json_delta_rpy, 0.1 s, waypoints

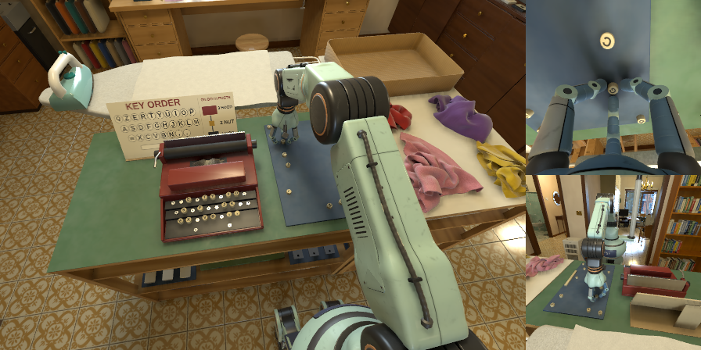R 640 40 843, 0 -1 -100, 66 75 -1, 24, tips 0 -20 147, 17 10 146, -17 10 146. Base. Head -8 56. Camera 43 200 1515, 55 -8 -83, -14 -99 0

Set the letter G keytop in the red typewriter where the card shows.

{"arm": {"position": {"x": 0.0, "y": 0.0, "z": -0.8}, "rotation": {"roll": -0.1, "pitch": 0.1, "yaw": 0.0}, "grip": 0.09, "thumb": {"thumb_x": 0.0, "thumb_y": 5.0, "thumb_z": 0.0}, "index": {"index_x": -3.9, "index_y": -2.0, "index_z": 0.0}, "middle": {"middle_x": 4.0, "middle_y": -2.9, "middle_z": 0.0}}, "base": {"forward": -0.7, "left": 0.0, "turn_left": 0.0}, "head": {"pan": 0.0, "tilt": -0.1}}
